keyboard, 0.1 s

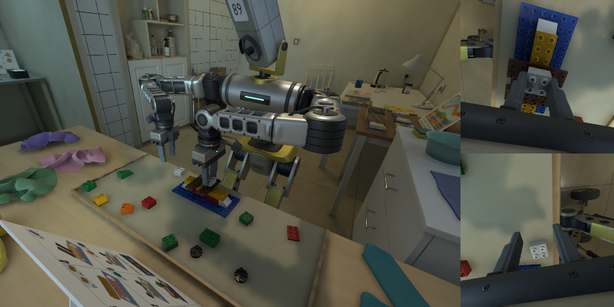R -226 423 716, 0 100 0, 39 0 92, 46. L -47 403 550, 0 100 0, -52 0 -86, 30. Base. Camera 493, 2 49 87, 100 -5 0

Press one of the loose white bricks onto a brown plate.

L> f2 x30
